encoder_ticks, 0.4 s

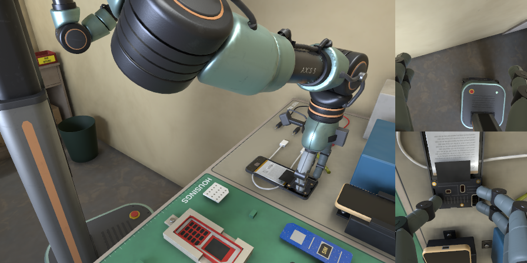R joints -15 54 93 53 -76 -14, 361 -506 28, 2 0 -100, 96 28 2, 47, tips 0 -35 145, 12 29 147, -12 29 147. L joints -4 2 129 1 -103 91, 440 241 161, 37 0 -93, 0 -100 0, 126, tips 0 75 145, 12 -74 147, -12 -74 147. Torso joints 794. Base. Camera -75 -741 398, 47 72 -51, 84 -55 0
1879,2658,3107,2652,1185,1891,47,0,-35,145,12,29,147,-12,29,147,2000,2066,3520,2063,873,3083,126,0,75,145,12,-74,147,-12,-74,147,794,0,0,2048

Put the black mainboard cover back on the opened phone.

1882,2651,3104,2645,1185,1888,32,0,-26,144,12,23,146,-12,21,146,2000,2066,3520,2063,873,3083,126,0,75,145,12,-74,147,-12,-74,147,794,0,0,2048
